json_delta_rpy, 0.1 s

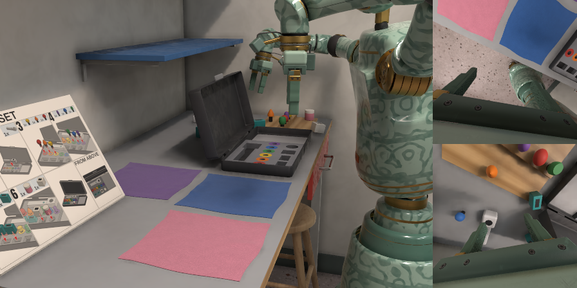R 488 -515 157, 20 11 -97, -46 89 0, 76. L 383 376 267, 0 0 -100, 0 -100 0, 110. Base. Camera 438 1433 469, 11 -96 -27, -99 -11 -1

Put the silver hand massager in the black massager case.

{"right": {"position": {"x": 12.2, "y": -3.9, "z": -6.8}, "rotation": {"roll": -0.2, "pitch": -0.7, "yaw": -3.7}}}
